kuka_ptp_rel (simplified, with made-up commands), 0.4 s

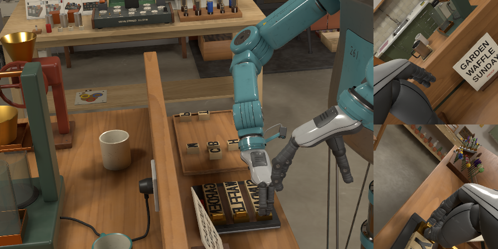R joints 53 24 -88 92 62 -35 -13, 374 35 46, 2 11 -99, 19 98 11, 3, tips 15 39 124, 20 56 126, 4 57 125. L joints 52 84 -43 126 74 -65 28, 416 341 312, 0 0 -100, -97 26 0, 96, tips 15 12 123, 21 -106 124, 4 -106 125. Torso joints 445. Base. Camera 834 1122 853, -23 -87 -44, -96 28 -5

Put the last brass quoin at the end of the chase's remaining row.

R: GRIP(4.3)
R: SET_thumb({thumb_x -3.1, thumb_y -20.2, thumb_z 7.8})
R: SET_index({index_x 0.5, index_y 14.9, index_z 5.8})
R: SET_middle({middle_x -0.7, middle_y 7.2, middle_z 2.9})
L: PTP_REL {A1 0.02, A2 -0.05, A3 0.00, A4 0.02, A5 -0.04, A6 -0.06, A7 0.04}
